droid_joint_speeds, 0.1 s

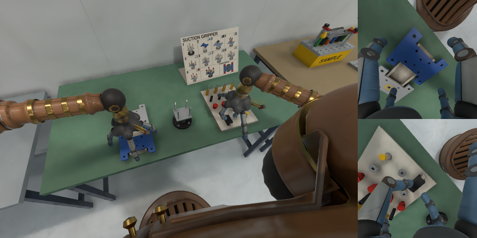R joints 95 72 -102 128 68 -92 -52, 448 -462 82, 0 0 -100, 6 100 0, 38, tips 0 -29 179, 146 0 158, 0 29 179, -146 0 158. L joints 36 83 -106 126 -105 82 -92, 496 63 95, 0 0 -100, -100 5 0, 195, tips 0 110 179, 110 0 179, 0 -110 179, -110 0 179. Torso joints 357. Camera 102 -27 769, 52 -20 -83, -35 -94 0

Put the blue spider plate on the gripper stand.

[0.00, 0.00, 0.00, 0.00, 0.00, 0.00, 0.00, 0.81, 0.000, 0.000, 0.000, 0.000, 0.000, 0.000, 0.000, 0.000, 0.000, 0.000, 0.000, 0.000, 0.00, -0.05, -0.08, -0.04, -0.08, -0.05, -0.01, 0.00, 0.000, -0.030, 0.000, -0.030, 0.000, 0.000, 0.000, 0.030, 0.000, 0.030, 0.000, 0.000, -0.001]
